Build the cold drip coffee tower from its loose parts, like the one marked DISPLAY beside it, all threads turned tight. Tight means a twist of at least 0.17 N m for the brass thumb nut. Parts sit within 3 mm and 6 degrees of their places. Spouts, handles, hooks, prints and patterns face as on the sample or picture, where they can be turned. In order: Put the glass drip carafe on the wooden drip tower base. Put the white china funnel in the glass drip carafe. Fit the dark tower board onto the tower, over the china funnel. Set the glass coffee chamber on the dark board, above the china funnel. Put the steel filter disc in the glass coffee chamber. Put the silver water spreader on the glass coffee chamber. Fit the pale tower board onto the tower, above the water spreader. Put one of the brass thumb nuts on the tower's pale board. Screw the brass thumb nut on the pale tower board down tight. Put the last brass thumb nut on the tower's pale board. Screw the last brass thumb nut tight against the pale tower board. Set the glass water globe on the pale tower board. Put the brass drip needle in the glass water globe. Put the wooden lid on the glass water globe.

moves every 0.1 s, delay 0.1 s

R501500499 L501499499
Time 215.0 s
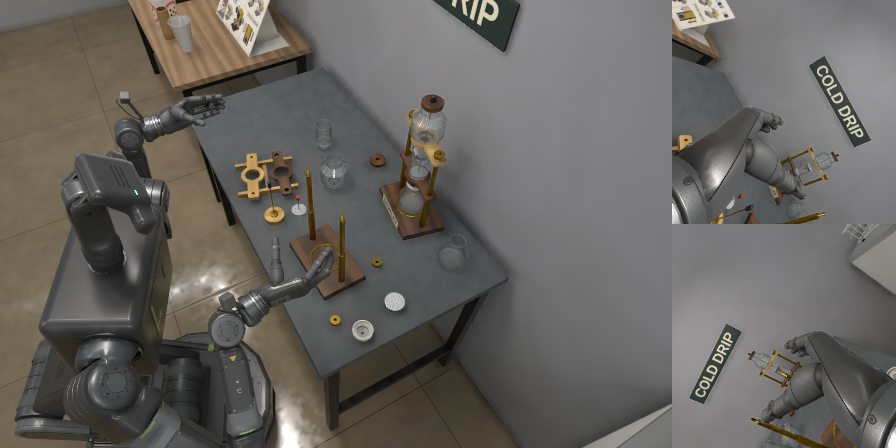C553 R482698383522483596597501477096t515488623i521606624m504606625r487607622l472604602e455756283 L416694491597488479478493403096t515512623i521394624m504394625r487393622l472396602e362774454

Rm500498500
Ri498500500m500481499r500489501l500498501
R500499499i496500500m500456485r500458494l502476507
Ri495500500m502445462r502437467l506446496 L500499499
Rm502459456r503449447l507439468
Ri498500500m502482469r502476456l505461455
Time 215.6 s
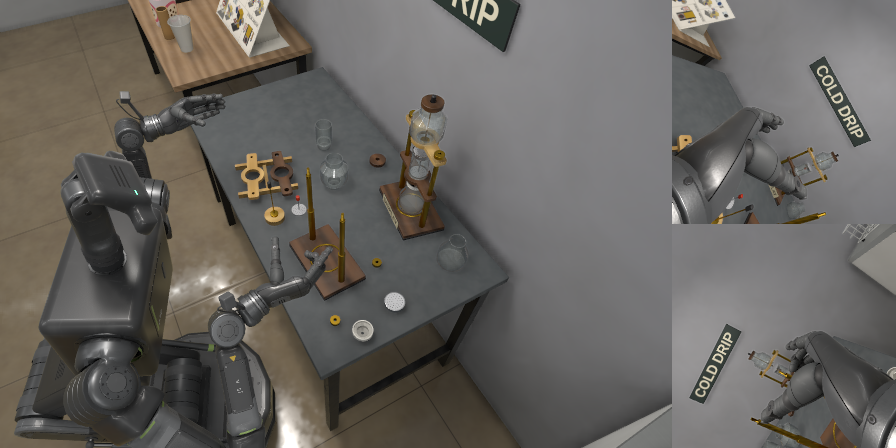C553 R482698383522483596597501477076t515488623i517605624m505553600r488551603l476563606e455756283 L416694491597488479478493403096t515512623i521394624m504394625r487393622l472396602e362774454

Rr501496479l501489465
Rm500499493l500501483
Ri500499500r500501495
R504501498t500506501i500494501r500501496l501500497
R510503497498501501500t500511501i500489501
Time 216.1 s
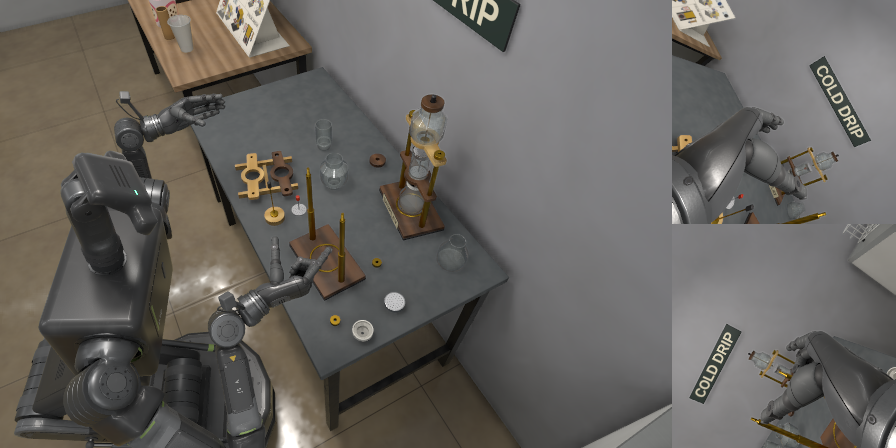C553 R482698383522483596597501478071t515488623i516604624m506544575r490540568l478539561e455756283 L416694491597488479478493403096t515512623i521394624m504394625r487393622l472396602e362774454

R519507495496503501500t500512501
R527511493494504502500i500493500
R535515491491505502500t500506500i500494500e503486483
R542518488489505503500m500500499e505482481
R547520486488506504500t500512501i500488501m500500498r500500498l500500498e505481482
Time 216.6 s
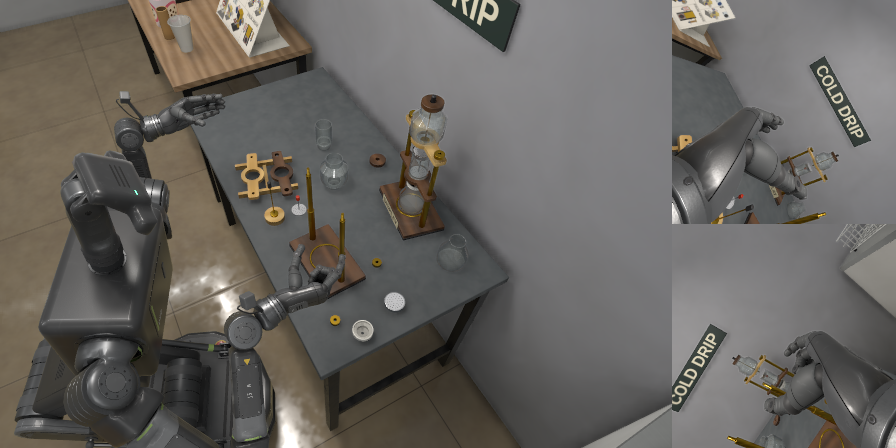C553 R494704380528493596596501472050t515502624i516590625m506544575r490540566l479539560e456753278 L416694491597488479478493403096t515512623i521394624m504394625r487393622l472396602e362774454

R548521485488507504500t500502500i499500500m501500500r500500499l500500499e505483486
R548521484488507504500e506482489
R547522483488507505500m500500501r500500501l500500501e507483492
R547521482488508505500e507484495
R547520481487508506500
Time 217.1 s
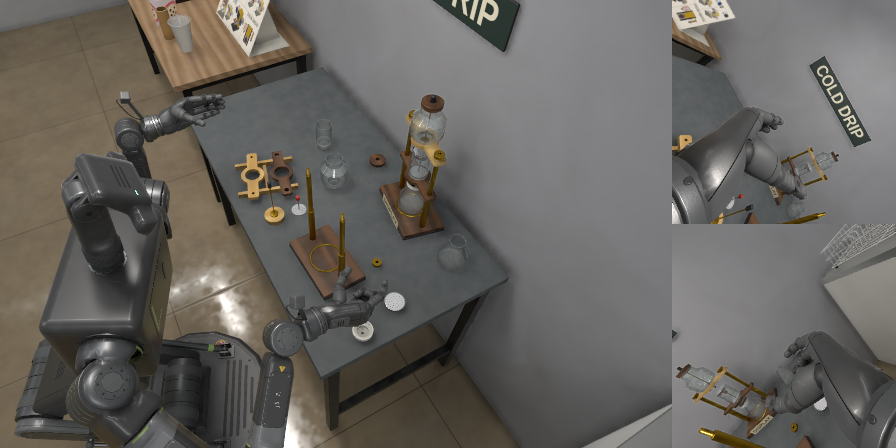C553 R519716373538515591592501461046t515505624i515589625m506544574r490540566l479539559e458744271 L416694491597488479478493403096t515512623i521394624m504394625r487393622l472396602e362774454

R547520480487508506500
R546520479487508507500
R545520479487508507500e511483504
R546519478487508507500e513482506
R545520478487508507500e513484509
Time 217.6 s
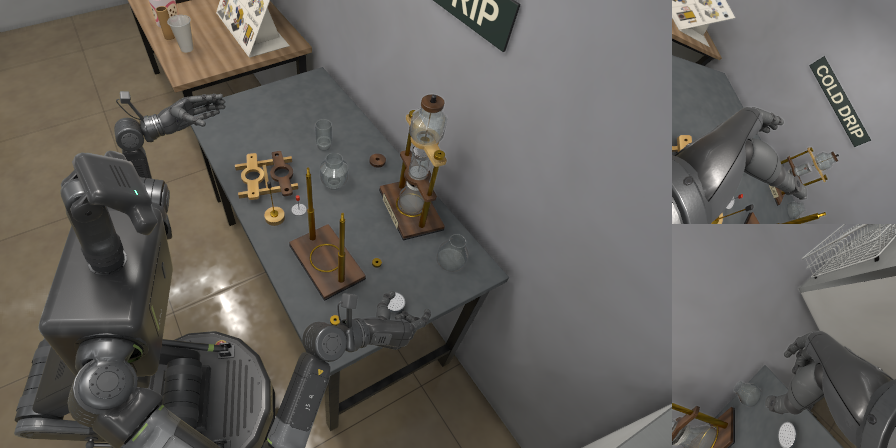C553 R543727363547539579586501449047t515505624i515589625m506544574r490540566l479539560e463736272 L417694491597488479478493403096t515512623i521394624m504394625r487393622l472396602e362774454

R545521477487508508500e513486513
R543520478488508509500e513486516
R542521477488508509500e514486519
R538520479489508508500
R531518482491507507500
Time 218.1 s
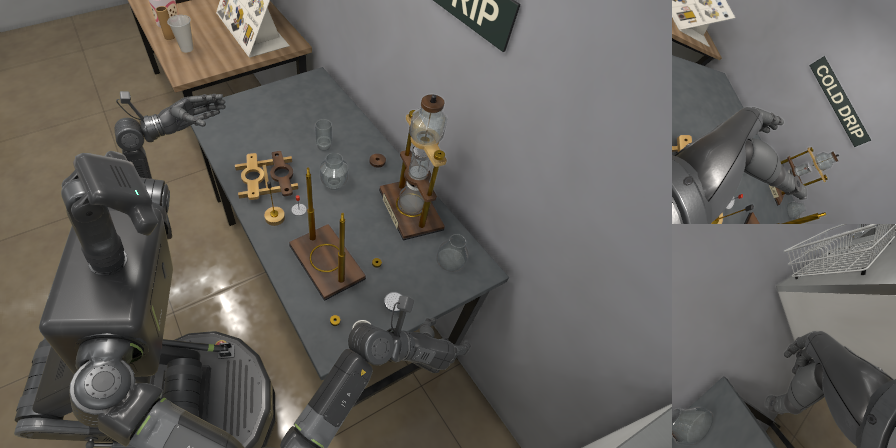C553 R565739351549562562578500438047t515505624i515589625m506544574r490540566l479539560e470729279 L417694491597488479478493403096t515512623i521394624m504394625r487393622l472396602e362774454

R522513487493505506500
R515510491495503504500
R508504495497502502500
hold
R500499499
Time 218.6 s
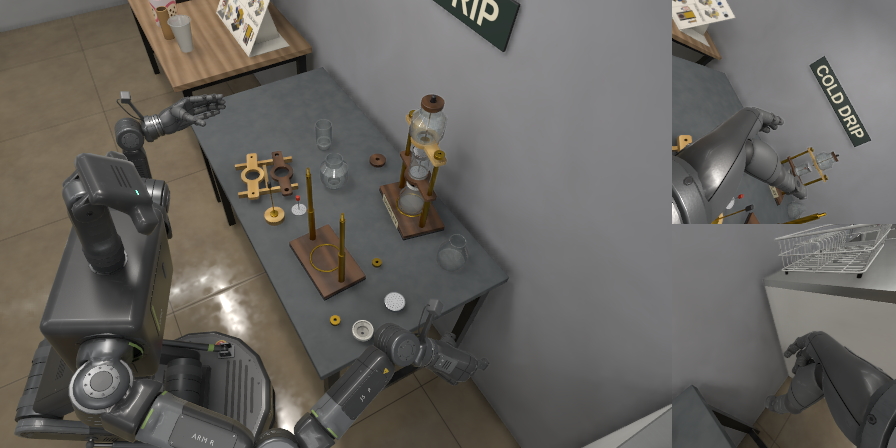C553 R574745346547571552574500433047t515505624i515589625m506544574r490540566l479539560e473725286 L417694491597488479478493403096t515512623i521394624m504394625r487393622l472396602e362774454

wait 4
R499499499
hold
hold
hold
B501504501
B504514505
